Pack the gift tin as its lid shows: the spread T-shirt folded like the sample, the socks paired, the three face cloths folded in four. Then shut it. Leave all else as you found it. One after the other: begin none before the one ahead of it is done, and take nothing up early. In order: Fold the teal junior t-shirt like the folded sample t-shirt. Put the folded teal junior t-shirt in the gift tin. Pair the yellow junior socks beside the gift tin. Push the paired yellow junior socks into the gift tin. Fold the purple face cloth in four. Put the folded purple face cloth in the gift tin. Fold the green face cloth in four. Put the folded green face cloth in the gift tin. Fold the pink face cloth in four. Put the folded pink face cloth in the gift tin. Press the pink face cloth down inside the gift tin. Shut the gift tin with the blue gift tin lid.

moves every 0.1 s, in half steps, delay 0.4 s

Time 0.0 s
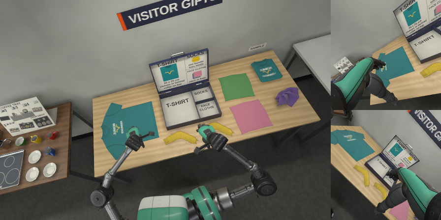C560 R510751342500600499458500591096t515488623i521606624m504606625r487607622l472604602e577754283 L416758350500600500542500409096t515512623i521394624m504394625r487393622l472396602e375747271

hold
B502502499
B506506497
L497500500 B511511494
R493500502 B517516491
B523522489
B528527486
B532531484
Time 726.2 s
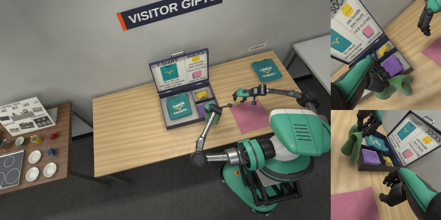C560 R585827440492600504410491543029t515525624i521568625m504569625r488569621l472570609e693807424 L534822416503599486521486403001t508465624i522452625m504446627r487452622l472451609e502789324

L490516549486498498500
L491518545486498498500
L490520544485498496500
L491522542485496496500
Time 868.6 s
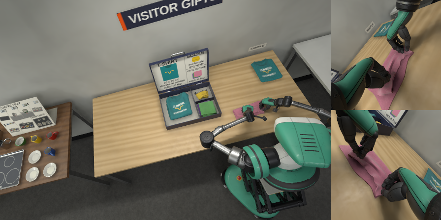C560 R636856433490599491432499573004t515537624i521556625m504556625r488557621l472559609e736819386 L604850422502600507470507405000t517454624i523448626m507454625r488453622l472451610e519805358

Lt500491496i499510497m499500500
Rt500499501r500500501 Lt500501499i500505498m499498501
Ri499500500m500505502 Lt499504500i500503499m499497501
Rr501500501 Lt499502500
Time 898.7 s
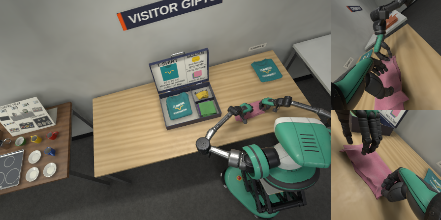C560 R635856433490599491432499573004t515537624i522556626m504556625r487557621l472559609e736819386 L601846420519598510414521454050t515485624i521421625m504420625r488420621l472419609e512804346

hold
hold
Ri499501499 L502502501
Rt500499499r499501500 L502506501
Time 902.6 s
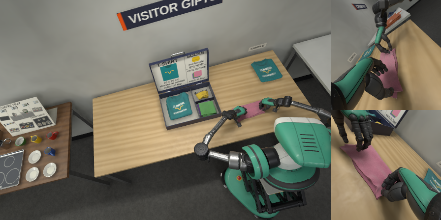C560 R635856433490599491432499573004t515537625i521557625m504556625r487557622l472559609e736819387 L591850419518598512419522446051t515487624i521421625m504420625r488420621l472419609e508803338

L496496505497484503500
L496496505497484500500
Rt500499500i500499500 L497496503497484500500
Rm500502501 L496498502497484503500
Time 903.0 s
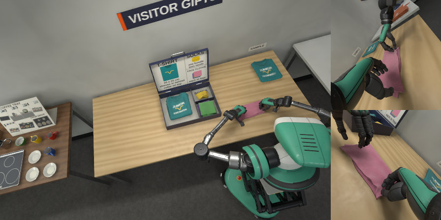C560 R635856433490599491432499573004t515537625i521557625m504556625r487557622l472559609e736819387 L590848420515598512426519436051t515487624i521421625m504420625r488420621l472419609e508802337

L495498503497484503500
L495498503496482502500
L495498503496482502500
L496498502497484503500
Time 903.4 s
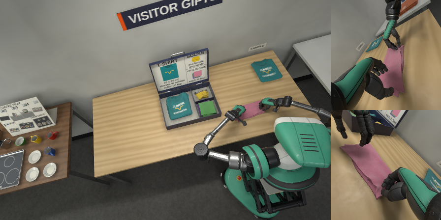C560 R635856433490599491432499573004t515537625i521556625m504556625r487557622l472559609e736819387 L589848420512599512434517427051t515487624i521421625m504420625r488420621l472419609e508802337

L496498502497484503500
Ri499500500 L495498503496484502500
L495498503496484502500
L493498502497484503500
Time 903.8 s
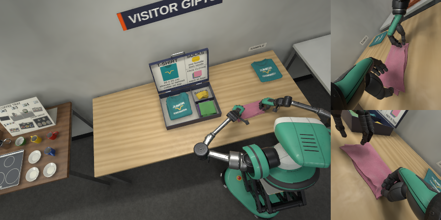C560 R635856433490599491432499573004t515537624i521556625m504556625r487557622l472559609e736819387 L587847421509599511443514419051t515487624i521421625m504420625r488420621l472419609e508802338

L493498502497484503500
Ri501501500 L492500504496484502500
L493500505496484502500e501494508
L495500503497482503500
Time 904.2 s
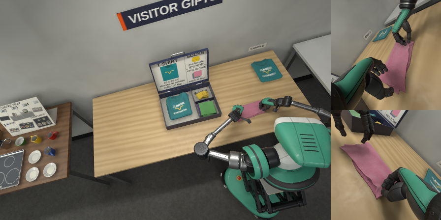C560 R635856433490599491432499573004t515537624i520556625m504557625r487557622l472559609e736819387 L586847421507599509453511412051t515487624i521421625m504420625r488420621l472419609e508802339

L493498502497482503500
Ri500500501 L493498502496484502500
Rt500499500 L493500502496486502500
Rm500501502 L496500502499488502500
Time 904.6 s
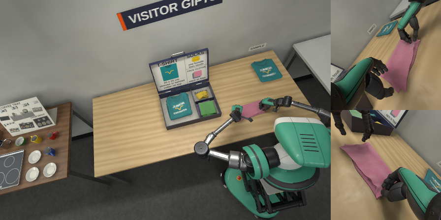C560 R635856433490599491432499573004t515537624i521556625m504557625r487557622l472559609e736820387 L584847422504600508464508407051t515487624i521421625m504420625r488420621l472419609e509801340

L496500502499492502500
L497500500499494502500
Ri500501500m500501501 L499500502
hold
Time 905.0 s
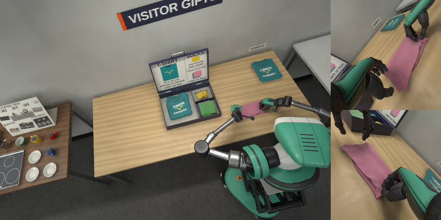C560 R635856433490599491432499573004t515537624i521556626m504557625r487557622l472559609e736820387 L583847422502600506475506403051t515487624i521421625m504420625r488420621l472419609e509801342

hold
Ri500501500r501501500
Rt500500499
Rt499500500 L502504501
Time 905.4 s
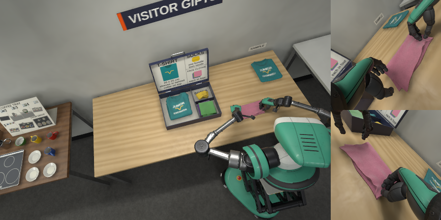C560 R635856433490599491432499573004t515537624i521556626m504556626r487557622l472559609e736820387 L582846422501600505479505402051t515487624i521421625m504420625r488420621l472419609e510801342

Ri500501500r500501500 L502508501
Rm499502500 L503512503
Rr499500500 L503514503
Ri500501500 L505518504501500498500
L505518504
Rt500501500 L505518504
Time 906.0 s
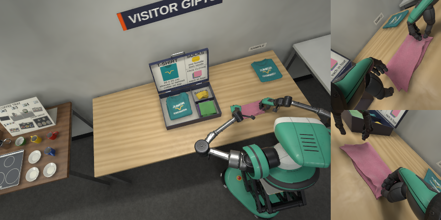C560 R635856433490599491432499573004t515537624i521556625m504556626r488557621l472559609e736820387 L582848422501600505479505402051t515487624i521421625m504420625r488420621l472419609e510802343

L503514503
Rr500500501 L502510504502500501500
Rm500501502 L500508503
Rt501500500 L502504501
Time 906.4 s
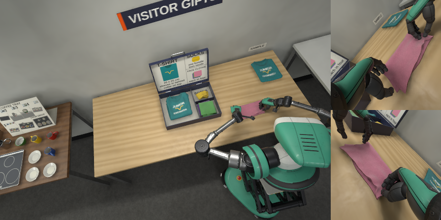C560 R635857433490599491432499573004t515537624i521557625m504557625r487557621l472559609e736820387 L583851423502600506479506402051t515487624i521421625m504420625r488420621l472419609e510803343

hold
Ri501500500m500501501
hold
hold
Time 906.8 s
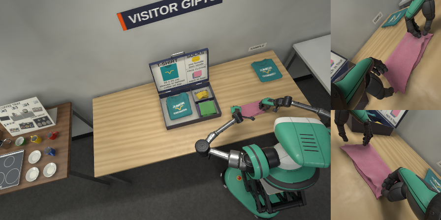C560 R635856433490599491432499573004t515538624i521557625m504557625r487557622l472559609e736820387 L584853423501600507479507403051t515487624i521421625m504420625r488420621l472419609e511804343

Ri499500500m500501501
Rt500499500 L500504500
L500508500
Rr500500499 L500512500
Ri500500501 L502514501
Rt499500500 L502516501
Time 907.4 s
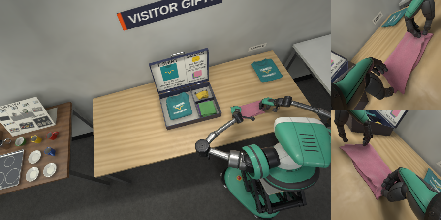C560 R635856433490599491432499573004t515537624i521556625m504556625r488557622l472559609e736820387 L584854423501600507479507403051t515487624i521421625m504420625r488420621l472419609e511804343

L500516500
L500510500
hold
Rr500501501 L500504500
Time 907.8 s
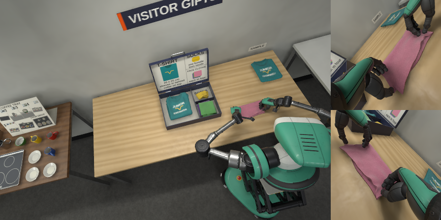C560 R635856433490599491432499573004t515537624i521556626m504556625r488557621l472559609e736820387 L584856423501600507479507403051t515487624i521421625m504420625r488420621l472419609e511806343

Lt501499500
Ri501500500
Rt500500501 Lt501499501
Ri500500499 L500504500m500501500
L500506500i499500501
Rr499500500
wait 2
Rt500499499 L499506504498496499500t501505500i500494499m500495500r500494500l500494500
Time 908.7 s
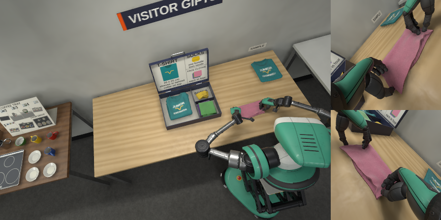C560 R635856433490599491432499573003t515538625i521556625m504556625r488557622l472559609e736820387 L584857423501600507479507403050t515486625i521421626m504420625r488420621l472419609e511806343

L499506507498490499500t501511500i500489499m500490500r500491500l500491500
Rr501500500 L498506509498488499500t501512499i500488499m500489500r500492500
Rm500502500 L496506507499488502500t501511499i500490499m500490500
Rt499500500i500501500 L496506507499488502500t501510499
L496504507498490499500
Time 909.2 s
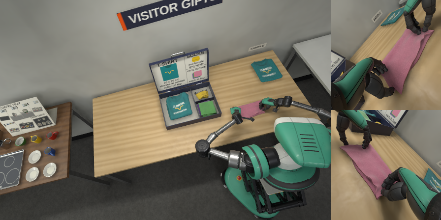C560 R635856433490599491432499573004t515538624i521556625m504556625r487557622l472559609e736820387 L584857424501600506482506402056t515488625i521416625m504417625r488415621l472412609e511806344

L498504506498494499500t501507500i501500501e503496505
Ri500500501 L499504502t501502500i501502501r500501500l500501500
Rt499499501m500501502 Lt500493501i500506501m500501501r500504500l500504500
Lt500485500i500509500m500504500
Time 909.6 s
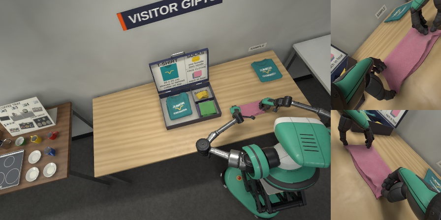C560 R635857433490599491432499573004t515538624i521557625m504557624r488557622l472559609e736820387 L583858425501600505489506401073t515496624i521407624m504409625r488411621l472410609e512807346

Lt501478499i499512500m500506500
Li500510500m500506500
Lt501490499i500508500m500507500r500506500l500505500
Li500508500m500507500r500509500l500508500
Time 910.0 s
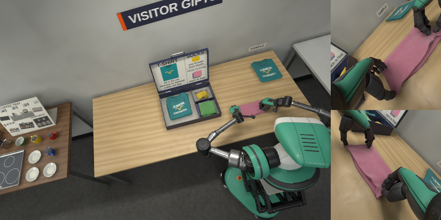C560 R635856433490599491432499573004t515538624i521556626m504557625r488557622l472559609e736819386 L583857425501600505490505401067t515492625i521411625m504409625r488414621l472413609e512806346

Lm500507500r500509500l500508500
Rm499501501 Lt499501500r500507500l500506500
Lt499502500m500504500r500505500l500505500
Ri500501500
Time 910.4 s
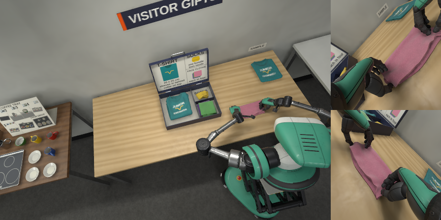C560 R635856433490599491432499573004t515538625i521556626m504556625r488557621l472559609e736819386 L583858426501600506490506401041t516475623i521421626m504418625r488420621l472419609e512806346

Lt500502500r500502500l500502500
Rt500498500i500502500m500503501r499501501l500501500 Lt500502501
R503500500t499492500i500508500m500509501r499508500l500506500 L498498499t500503501i500501500m499500500r500499500l500499500
R503490503t499486500i500514499m500515501r500511500l500508500 L498490499t500507501i500498500m500498500r500494500l501495501
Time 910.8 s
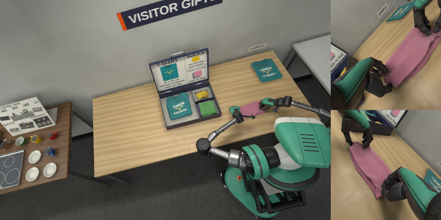C560 R635856433490599491432499573004t515538625i521556625m504556625r488557621l472559609e736819386 L583858426501600506490506401038t515477623i521424626m504423625r488428621l472426609e512806346

R502476504t500485500i500514499m500515501r500513500l500509500 L500476500t500509500i500495500m500496500r500490500l501492500
R502464504i500506500m500512501r500506500 L500466500l500492500
R502462501t501499500i500499501m500501500r500501500 L500466500500504500500
R503468500503500500500t501503500m500496499r500498500 L500470500499508502500t500502500
R506474499t500504500m500494499 L502476501499512502500
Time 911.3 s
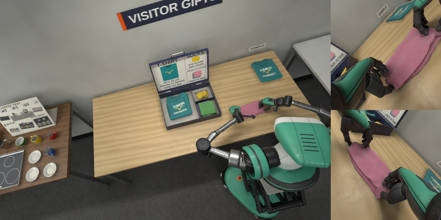C560 R636854434490599491432500573028t514526625i521568625m504569626r487567622l472567609e736819387 L583855426501600505490505401047t515483624i521422626m504421625r488423621l473421610e512806346

R508478499506500499500t500503500i500499500 L503480503500516500500
R508480499 L506480502500518500500
R508480499506498499500 L509480502500520500500
R510482501506498499500 L512484505500520500500
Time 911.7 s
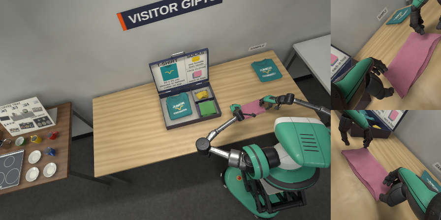C560 R636847434490599492432499573028t515525624i521568626m504569625r487568622l472570609e736817388 L583849426500600505485505401054t515488624i521419626m504419625r488419621l472416609e512803346

R513484500504500498500 L513486506500518500500
R513486500504500498500 L513486506500518500500
R513486500506498499500 L513486506500518500500
R514488499506498499500 L513488506500520500500e504490511
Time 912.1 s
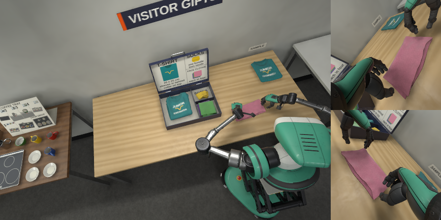C560 R639843434490599496432496573025t515527624i521567625m504567625r487568622l472570609e738815387 L585845426501600504471505404054t515488624i521419626m504419625r488419621l472416609e512802346

R514488499504500498500 L515488507500520500500
R514490499504500498500 L516490506500518500500
R514488499506498499500 L516490506500518500500
R514490499 L516492506500518500500
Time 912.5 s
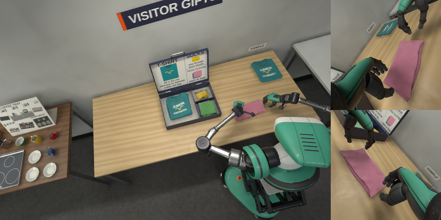C560 R641840434491600500431494572025t515527624i521567625m504567625r487568622l472570609e740812385 L588842428502600504458504409054t515488624i521419626m504419625r488419621l472416609e512800348

R516490500506500499500 L516492506500518500500
R516492500 L516492506500518500500
R514490499504500498500 L515492507500520500500
R511490499504498498500 L515492504500520500500
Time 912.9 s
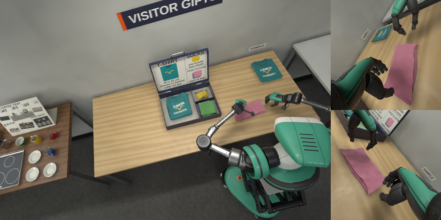C560 R644838434492600503431492572025t515527624i521567625m504567625r487568622l472570609e743810383 L591840429502600504446504416054t515488624i521419626m504419625r488419621l472416609e514800351

R513490500506498499500 L513492503499518502500
R513490500 L513494503499518502500
R513490497 L513494503500518500500
R511492499500498500500 L512494505500518500500
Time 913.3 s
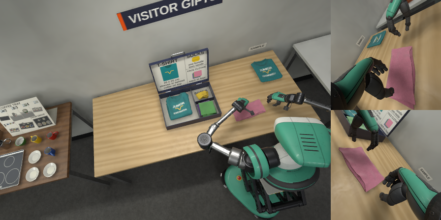C560 R647836435493600507430490571025t515527624i521567625m504567625r487568622l472570609e745808380 L595839430502600503435504424054t515488624i521419626m504419625r488419621l472416609e516800354

R511492499 L512492505499518502500
R513492500500498503500 L513494503499518502500
R511490499 L513494503500518500500e510494513
R511492499502498501500 L512494502500520500500
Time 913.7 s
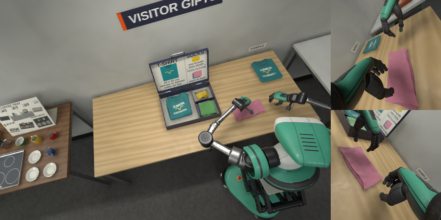C560 R650834435493599508430489570025t515527624i521567625m504567625r487568622l472570609e747806378 L597838431502600502425503434054t515488624i521419626m504419625r488419621l472416609e518800357

R511492499 L510494503499520502500
R513492497500498500500 L513496503499518502500
R511492499 L513496503500518500500
R513492500502498501500 L513496503500518500500
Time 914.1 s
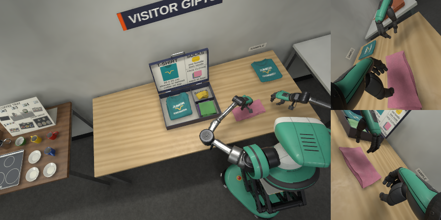C560 R652833435491599509429487569025t515527624i521567625m504567625r487568622l472570609e749803375 L600836432502600502417502445054t515488624i521419626m504419625r488419621l472416609e520799360

R513492500 L512496502499518502500
R511492499502498501500 L513496503500518503500
R511494499 L512496502502518501500
R510496498500498500500 L512498502500518500500
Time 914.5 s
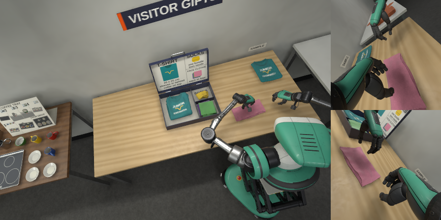C560 R655831435491599509428487568025t515527624i521567625m504567625r487568622l472570609e751800373 L602836433501600501410501457054t515488624i521419626m504419625r488419621l472416609e523800364

R508496499 L509498502499514502500
R506498499 L506498502499510502500
R506498499 L504498501500508500500
hold
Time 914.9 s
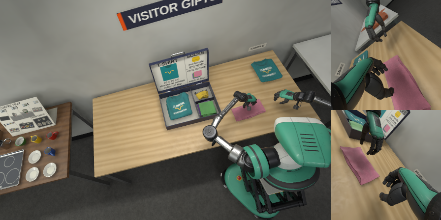C560 R657830434490599510427486567025t515527624i521567625m504567625r487568622l472570609e752798370 L605835433500600501405501469054t515488624i521419626m504419625r488419621l472416609e526800367

hold
L500500500
hold
hold
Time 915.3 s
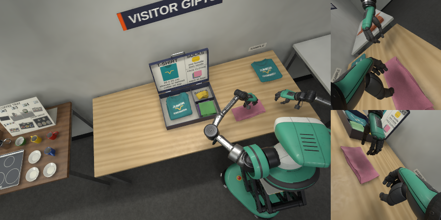C560 R659830434490599510427486567025t515527624i521567625m504567625r487568622l472570609e753797369 L606835433500600500403500475054t515488624i521419626m504419625r488419621l472416609e528801369

L500506500
L503512500
L503522500500498500500
L506530499
L506538499500496500500e498510496
L506542499501496498500e498512496
L506542499501496498500e498516496
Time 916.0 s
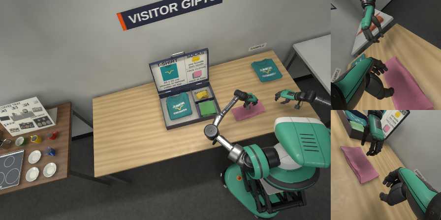C560 R659830434490599509427486567025t515527624i521567625m504567625r487568622l472570609e753797369 L606837434500600500403500475054t515488624i521419626m504419625r488419621l472416609e528802369

L507542498e500518497
L507538498500498497500
L506532499500498497500
L504524501500496500500
